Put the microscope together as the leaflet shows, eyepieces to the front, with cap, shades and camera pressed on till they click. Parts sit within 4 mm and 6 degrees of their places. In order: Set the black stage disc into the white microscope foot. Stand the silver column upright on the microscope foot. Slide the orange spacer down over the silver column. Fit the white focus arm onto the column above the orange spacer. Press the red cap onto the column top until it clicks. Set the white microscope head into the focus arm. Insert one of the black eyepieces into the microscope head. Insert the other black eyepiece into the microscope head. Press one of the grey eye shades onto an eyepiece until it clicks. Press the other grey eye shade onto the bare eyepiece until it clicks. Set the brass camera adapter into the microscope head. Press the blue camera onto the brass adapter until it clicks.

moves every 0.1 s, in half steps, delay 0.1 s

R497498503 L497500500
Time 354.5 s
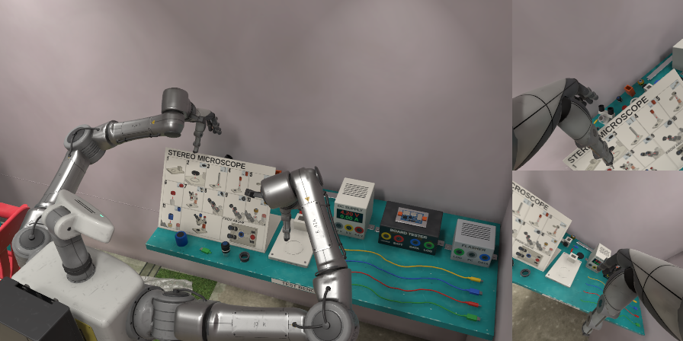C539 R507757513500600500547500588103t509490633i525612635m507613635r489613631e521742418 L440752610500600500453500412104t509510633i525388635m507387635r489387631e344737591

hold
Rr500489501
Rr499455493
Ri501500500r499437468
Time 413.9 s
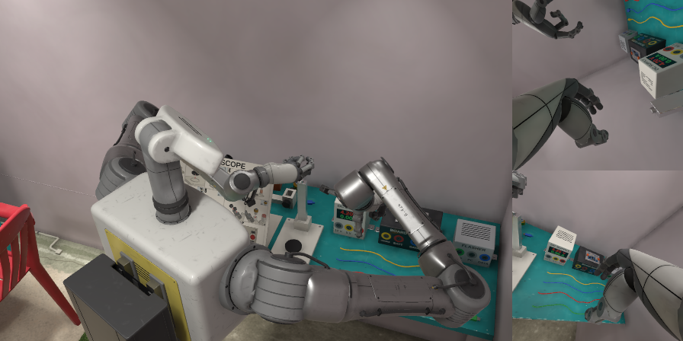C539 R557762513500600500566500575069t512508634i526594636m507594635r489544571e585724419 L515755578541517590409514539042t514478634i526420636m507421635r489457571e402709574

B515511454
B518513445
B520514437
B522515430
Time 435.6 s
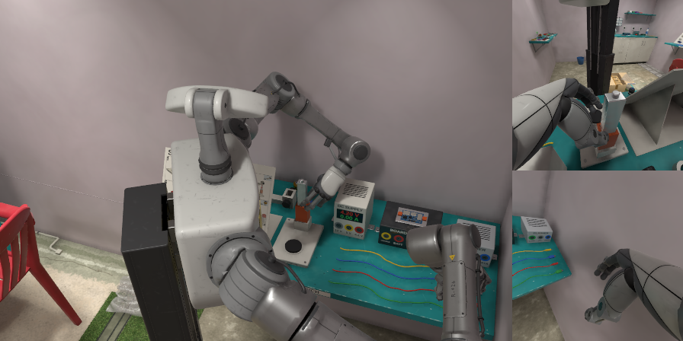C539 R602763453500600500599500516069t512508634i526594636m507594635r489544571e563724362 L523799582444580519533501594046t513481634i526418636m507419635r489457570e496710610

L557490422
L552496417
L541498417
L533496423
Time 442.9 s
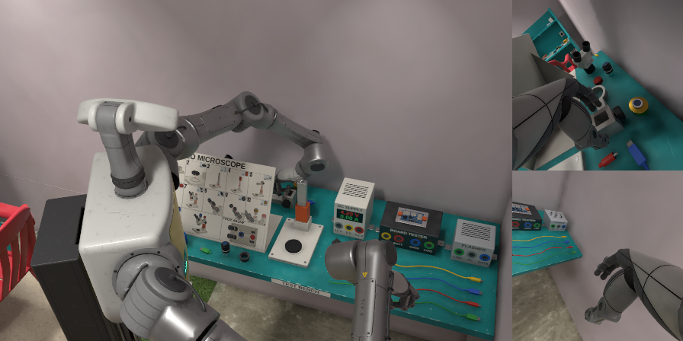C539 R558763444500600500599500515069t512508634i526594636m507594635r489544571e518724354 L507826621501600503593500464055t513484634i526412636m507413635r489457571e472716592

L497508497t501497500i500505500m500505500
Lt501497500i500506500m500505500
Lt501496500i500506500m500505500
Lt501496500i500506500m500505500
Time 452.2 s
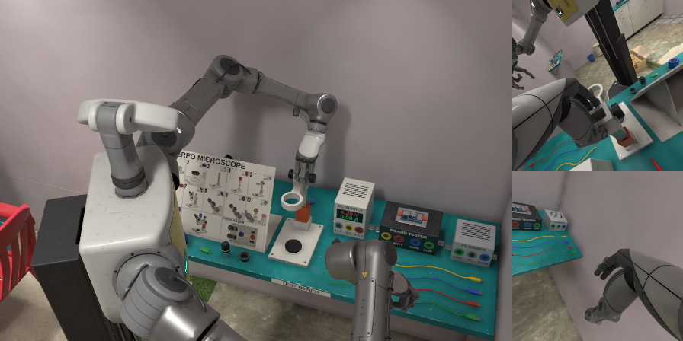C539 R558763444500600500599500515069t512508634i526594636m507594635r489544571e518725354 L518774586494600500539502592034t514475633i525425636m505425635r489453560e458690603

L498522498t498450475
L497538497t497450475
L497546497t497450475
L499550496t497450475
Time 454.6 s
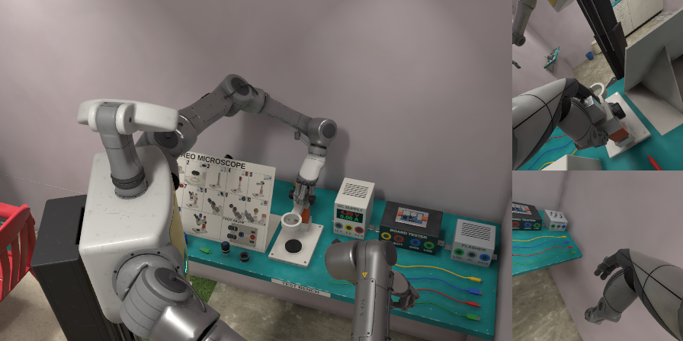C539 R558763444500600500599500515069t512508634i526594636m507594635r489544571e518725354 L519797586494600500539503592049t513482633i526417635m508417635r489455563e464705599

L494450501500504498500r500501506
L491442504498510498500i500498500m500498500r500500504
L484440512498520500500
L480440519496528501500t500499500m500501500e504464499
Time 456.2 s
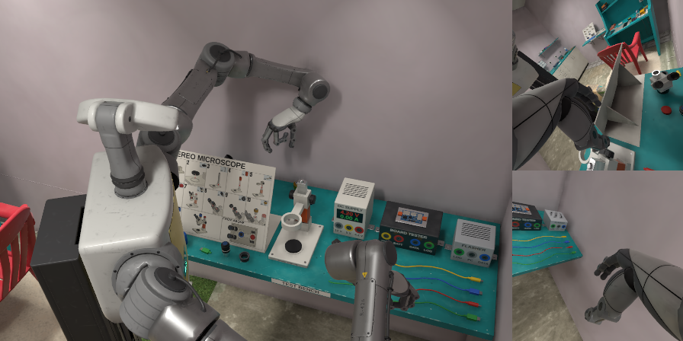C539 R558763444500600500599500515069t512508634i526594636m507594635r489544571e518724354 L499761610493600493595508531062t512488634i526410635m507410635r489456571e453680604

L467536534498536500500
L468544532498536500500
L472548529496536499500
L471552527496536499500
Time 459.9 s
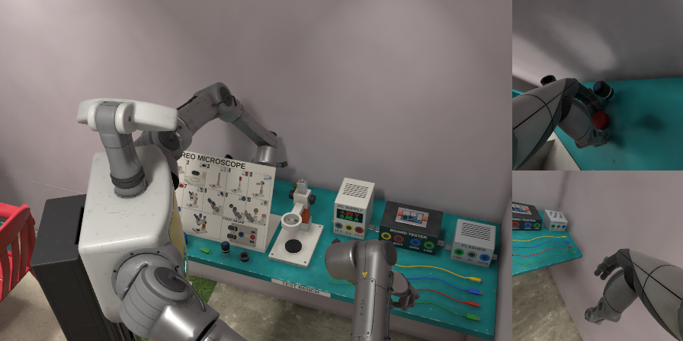C539 R558763444500600500599500515069t512508634i526594636m507594635r489544571e518724354 L469835643483598492547501412044t514480634i525420635m507421635r489456571e449712604

Lt501496500i500505500m500505500
Lt501496500i500505500m500505500
Lt501496500i500505500m500505500
Lt500501500i500506500m500501500
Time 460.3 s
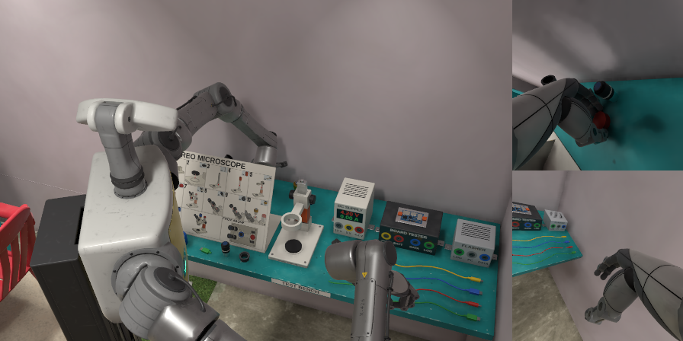C539 R558763444500600500599500515069t512508634i526594636m507594635r489544571e518724354 L469835643483598492547501412035t514476634i526423636m507427636r489456571e449712604

Lt500501500i500506500
Li500506500
Li500507500
Li500507500
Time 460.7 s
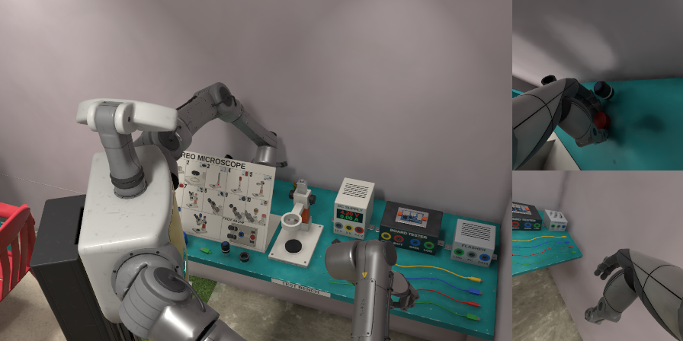C539 R558763444500600500599500515069t512508634i526594636m507594635r489544571e518724354 L469835643483598492547501412034t514477634i526426636m507427636r489456571e449712604

Li500508499
Lt500498500i500505499m500501500
Lt501487498i499508498m500506498r500500498
Lt502477494i498511496m500510496r500500497
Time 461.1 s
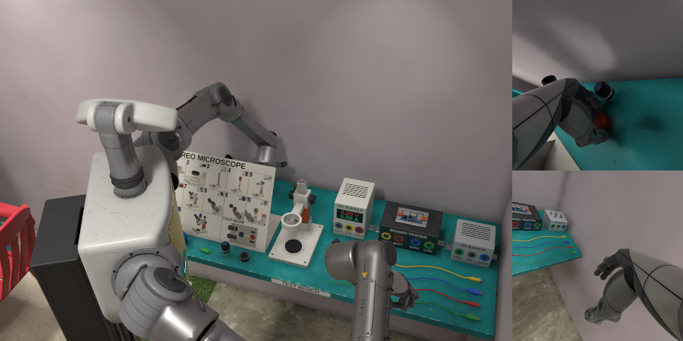C539 R558763444500600500599500515069t512508634i526594636m507594635r489544571e518724354 L469835643483598492547501412032t514478634i526430636m507427636r489456571e449712604

Lt503472492i498515495m499512495r500500497
Lt502473492r500500497
L499498496t502474493i498517495m499512496r500500497
L501478496t502474493r500500497
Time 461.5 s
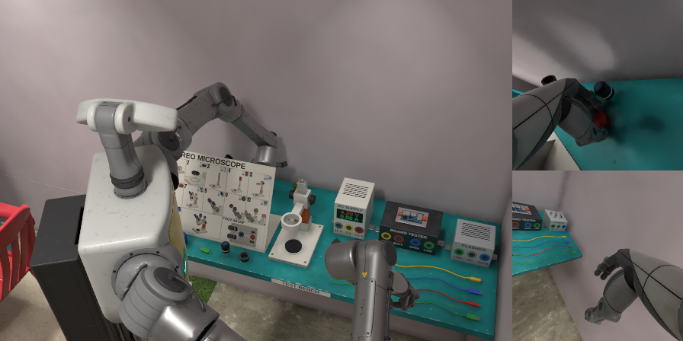C539 R558763444500600500599500515069t512508634i526594636m507594635r489544571e518724354 L469835643483598492547501412028t515474634i526430636m506429635r489456568e449712604

L503456495t502474492i497516495r500500497
L510442490502500500500t501480495i497511497m500508497r500499497
L519438477t502479495r500499497e505450505
L536432461t502479495r500499497
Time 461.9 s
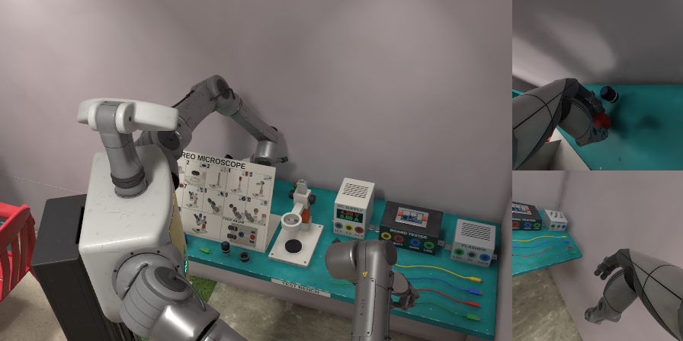C539 R558763444500600500599500515069t512508634i526594636m507594635r489544571e518724354 L471828642484598493547501412028t514475634i527431636m506430635r489456564e447705605

L550426452t502477493i498514495m500510496
L555424446t502474493i497515495m500511496r500499498
L555424446t502473492i497516495m500512495
L553424447t502473492i497515495r500498499
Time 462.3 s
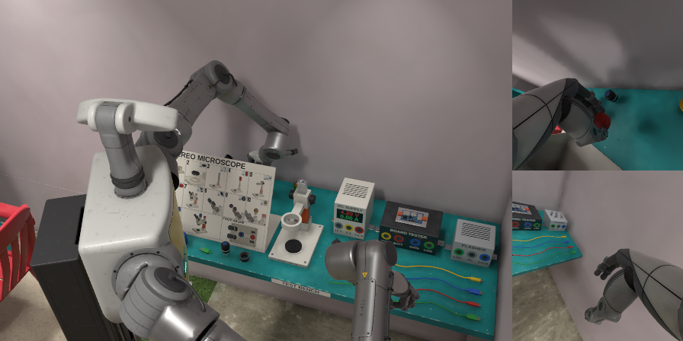C539 R558763444500600500599500515069t512508634i526594636m507594635r489544571e518724354 L481813633484598493547501412028t514475634i527431636m507430635r489455561e449694606

L553424445t502473492
L555424444t502473492
L557422444t502473492
L555422446t502473492
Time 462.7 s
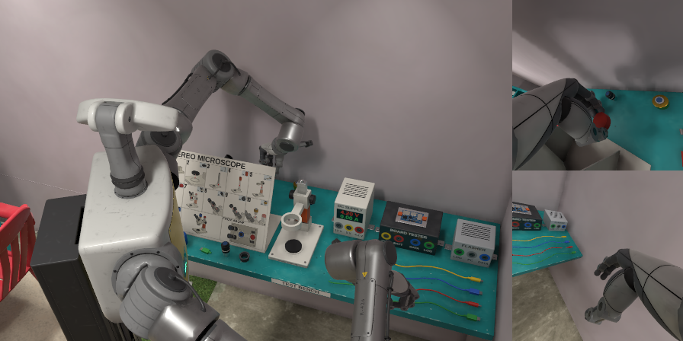C539 R558763444500600500599500515069t512508634i526594636m507594635r489544571e518724354 L493797622484598493547501412028t514475634i526431636m507430635r489453560e451686605

L555424446498502500500t502473492
L555426442t502473492
L554426440500502502500t502473492
L552430433500506502500t502473492e543478480
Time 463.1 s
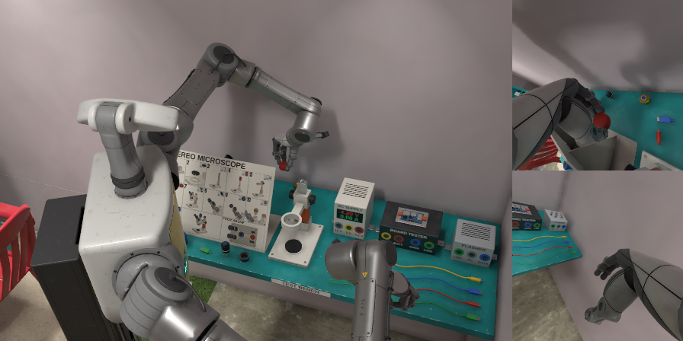C539 R558763444500600500599500515069t512508634i526594636m507594635r489544571e518724354 L505781611484598493546501411028t514475634i526431636m507430635r489453560e456680603

L549440425500510500500t502473492e546478477
L537462420500514500500t502473492
L523486421500518502500t502473492
L511508442500516502500t502473492
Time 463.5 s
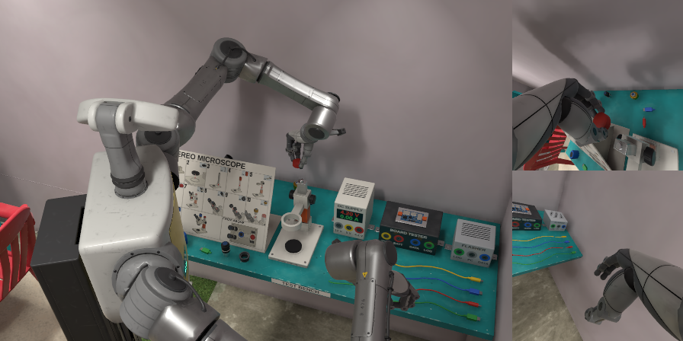C539 R558763444500600500599500515069t512508634i526594636m507594635r489544571e518724354 L515768595483598494540501408028t514475634i526431636m507430635r489453560e464675599

L505524470500508500500t501480495i498512496m499508497
L499526488t501480495i498511496
L497518497t501480495
L498512498t501480495m500508497
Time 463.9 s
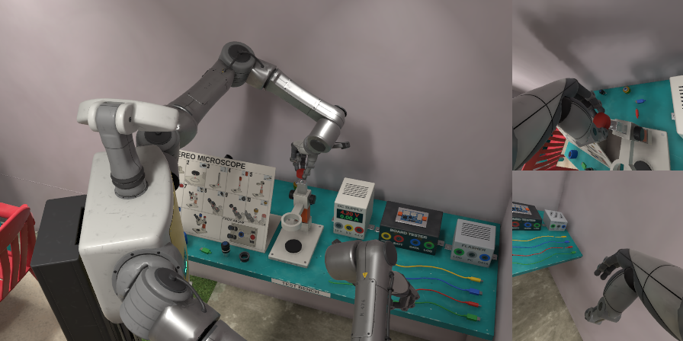C539 R558763444500600500599500515069t512508634i526594636m507594635r489544571e518724354 L517772587482598496533502406028t514475634i527431636m506430635r489453560e469678597

L498508498500502500500t501480495
Lt501480495
Lt501480495
Lt501480495
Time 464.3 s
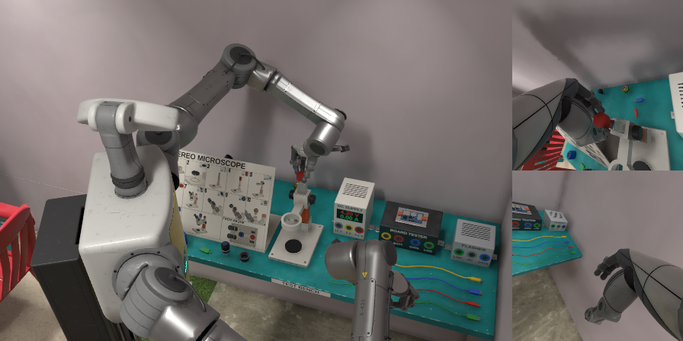C539 R558763444500600500599500515069t512508634i526594636m507594635r489544571e518724354 L517775587482598496532502405028t514475634i526431636m507430635r489453560e469679597

Lt501480495
Lt501480495
Lt501480495
Lt501476493i497513496m500510496
Lt503464487i496519493m500516493r500501501
L499500496502500498500t504460484i496522492m499518492
Lt504459484
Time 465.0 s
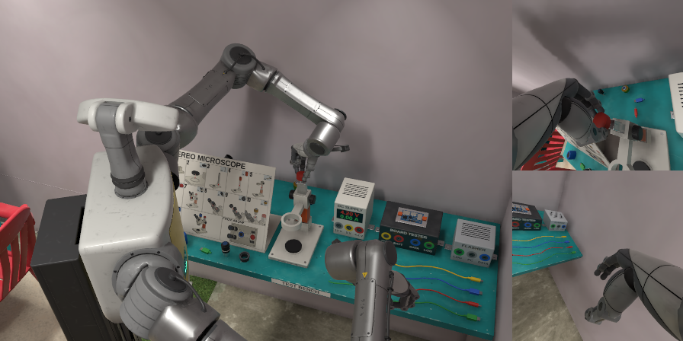C539 R558763444500600500599500515069t512508634i526594636m507594635r489544571e518724354 L517775587482598496532502405027t515474634i526431636m507430635r489454561e469679597

L498500498501500496500t504460484i497523492m499519492r500500499
L498500498t504460484
L498500498503498497500t504460484
L497500497503500497500t504460484
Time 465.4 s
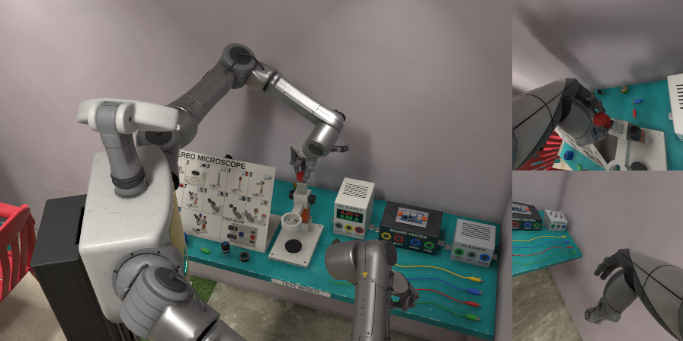C539 R558763444500600500599500515069t512508634i526594636m507594635r489544571e518724354 L518775588485599497532502405026t515473634i528432636m507430635r489454560e469679597

L497500497502500498500t504460484
L498500498t504460484
L498500498t504460484
L498502498t504460484
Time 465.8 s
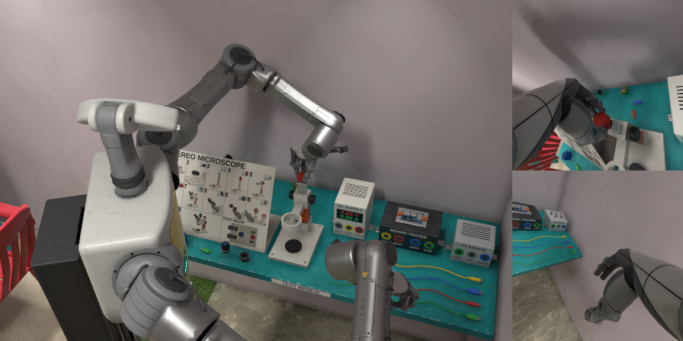C539 R558763444500600500599500515069t512508634i526594636m507594635r489544571e518724354 L518776587486599498533503406026t515474634i528432636m507430635r489454560e469679597

L498504498t504460484
L497506497t504460484
L497506497t504460484
L498506498t504460484
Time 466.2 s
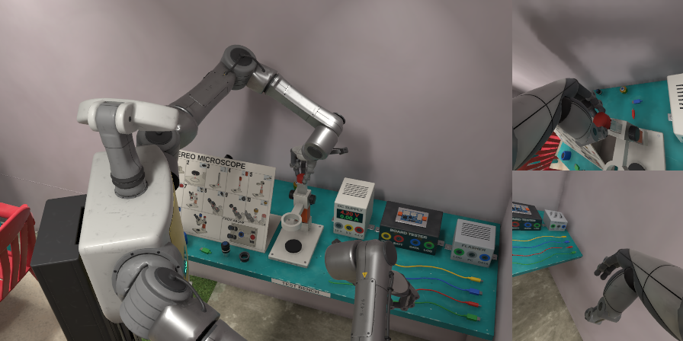C539 R558763444500600500599500515069t512508634i526594636m507594635r489544571e518724354 L517777587486599498533503405026t515474634i528432636m507430635r489454560e469680597

L498506498t504460484
L498508498t504460484
L498510498t505458482i494524490m499520490
L498516498t506453478i494526489m498523489
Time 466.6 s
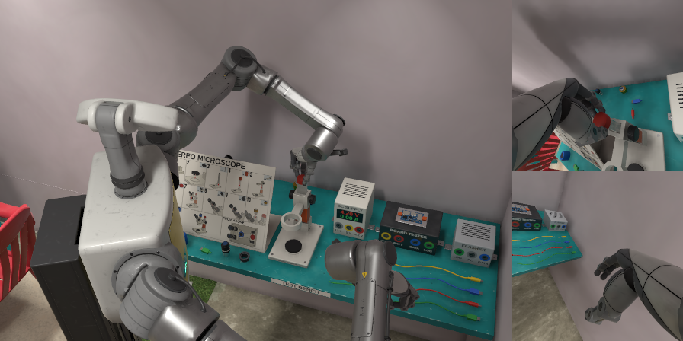C539 R558763444500600500599500515069t512508634i526594636m507594635r489544571e518724354 L517779587486599498533503406026t515474634i528432636m507430635r489454560e470681597

L498520498t507449474i493529487m498525487
L498522498t507447473m499526487
L498522500t507449473m501526487
Lt507450474
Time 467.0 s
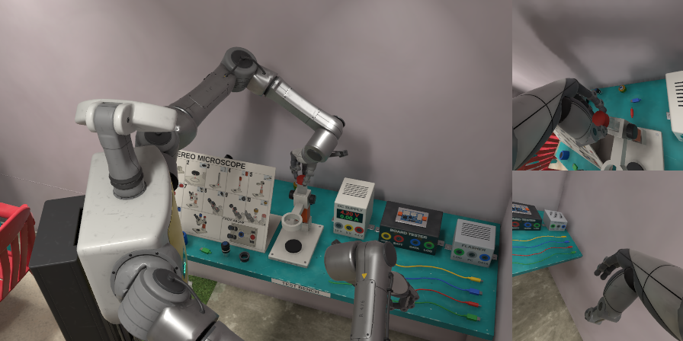C539 R558763443500600500599500515069t512508634i526594636m507594635r489544571e518724354 L518780587487599498532502405022t515471633i531433636m500432634r489454560e470682597

L497522503t507450474m506523488
Lt507451474m503525487
Lt507451474
Lt507451474
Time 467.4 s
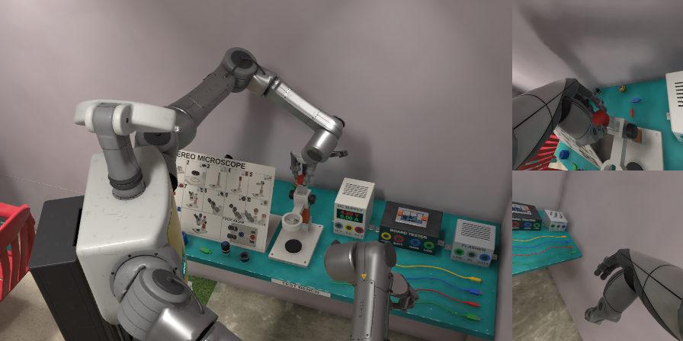C539 R557763443500600500599500515069t512508634i526594636m507594635r489544571e518724354 L518780587487599498533503406023t515471633i532433636m504430635r489454560e470682596

Lt507451474i489528488
L498520502t505461484i491522491m500520491
L498510500500500500500t501486496i496507498m500507497
L498500498t500501500i499500500m500501500
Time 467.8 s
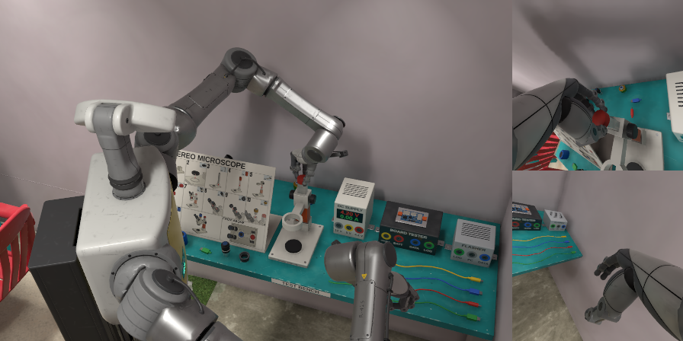C539 R558763443500600500599500515069t512508634i526594636m507594635r489544571e518725354 L518780587487599498533503406023t515470633i533432636m504429635r489454560e471682596

L498498498i499500500m501500500
Lt500501500i499500500m501500500
Li500499500m500499500
Lt500501500i500497500m500497500
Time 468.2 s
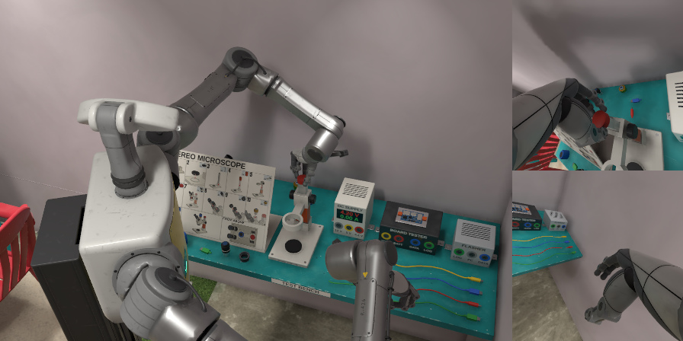C539 R558763444500600500599500515069t512508634i526594636m507594635r489544571e518724354 L518779587486599498533503406028t515474633i532430636m505427635r489454560e470681597

Lt499505500i499493499m501494500r500501503
L498496498t499509500i497487498m502489499r500502506
L496478499500498500500t498510501i496487499m502488500r500503507
L492460502502496498500t498509501i497489500m501489500r500502507
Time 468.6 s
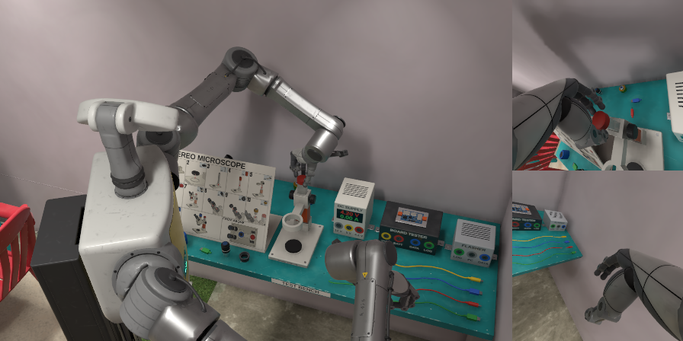C539 R558763444500600500599500515069t512508634i526594636m507594635r489544571e518724354 L517779587486599498533503406043t514479633i531421635m506419635r489456564e470681597

L479458517503488497500t499509501i496491501m500490501r500500505
L464464533507480496500t499509500i497491501m500490500r500500504
L454470543509474496500t498510500i498490500m500489500
L448474551509470496500t498510500i499490500m500490500r500500501
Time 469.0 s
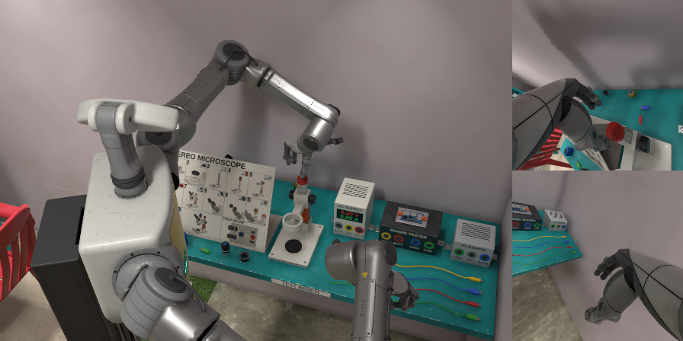C539 R558763444500600500599500515069t512508634i526594636m507594635r489544571e518724354 L512771592489599500544505410068t512491634i526408636m507406635r489457571e464677599

L444480552511468495500t499506500m500494500
L442488550511466495500m500498500
L441496548511466495500m500501500e467490510
L441504546511468493500e469496509
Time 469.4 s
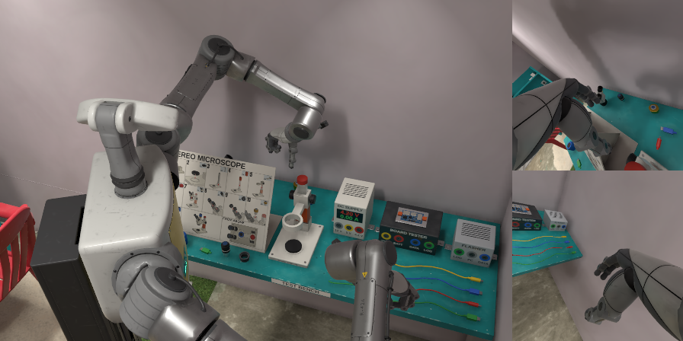C539 R558763444500600500599500515069t512508634i526594636m507594635r489544571e518724354 L501768604492600506565509424083t511498634i525400636m507398636r489457571e454674603

L440512544511468493500
L436520545511468495500
L436524545511466495500
L438526543511466495500
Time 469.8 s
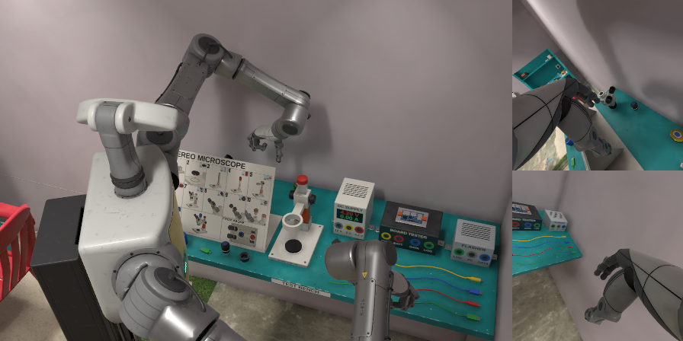C539 R558763444500600500599500515069t512508634i526594636m507594635r489544571e518724354 L488771615495599512582511443083t511498634i525400636m507399636r489457571e445674606

L438526543513468493500
L438526543513468493500
L438526543511468493500
L438526543511468495500
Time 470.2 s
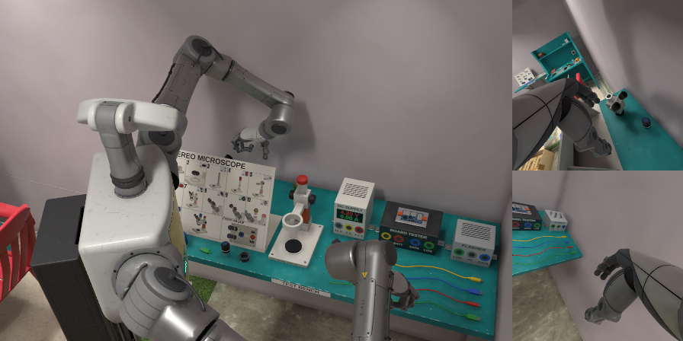C539 R558763444500600500599500515069t512508634i526594636m507594635r489544571e518724354 L474777625495598520594511467083t511498634i525400636m507399636r489457571e438675607

L438526543511468495500
L438526543511468493500
L438526543511466493500
L438526543511468493500
